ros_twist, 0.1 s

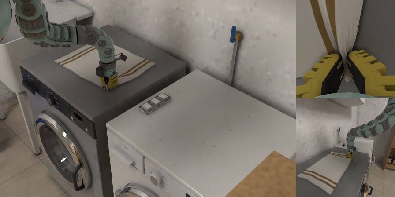R 529 0 21, 0 2 -100, 10 -100 -2, 2. Camera -248 -1064 958, 54 57 -62, 72 -69 -1

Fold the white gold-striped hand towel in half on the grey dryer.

twist: {linear: {x: -0.024, y: -0.108, z: 0.013}, angular: {x: 0.02, y: -0.05, z: 0.10}}
gripper: {position: 0.003}
